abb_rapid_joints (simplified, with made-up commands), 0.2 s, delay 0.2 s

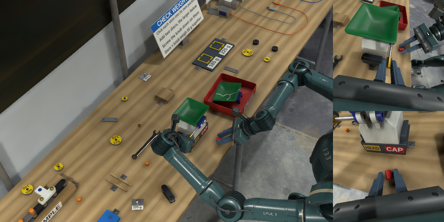R joints 76 36 -88 119 -151 74 76, 513 -58 16, 74 19 -64, 25 -97 0, 26. L joints 73 13 -35 49 -90 98 -68, 598 56 106, -12 -76 -64, -99 15 0, 12. Torso joints 261. Base. Camera 148 1003 1395, 33 -59 -73, -90 -44 -6
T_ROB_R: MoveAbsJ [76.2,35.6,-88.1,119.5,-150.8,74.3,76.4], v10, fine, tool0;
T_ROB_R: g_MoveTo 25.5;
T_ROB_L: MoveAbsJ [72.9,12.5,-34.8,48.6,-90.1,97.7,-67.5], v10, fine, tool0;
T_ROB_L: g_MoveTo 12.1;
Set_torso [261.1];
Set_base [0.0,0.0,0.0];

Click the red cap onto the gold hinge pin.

T_ROB_R: MoveAbsJ [76.2,35.5,-88.1,119.5,-150.8,74.4,76.4], v10, fine, tool0;
T_ROB_R: g_MoveTo 0.0;
T_ROB_L: g_MoveTo 0.0;
Set_base [-0.1,-0.1,0.0];
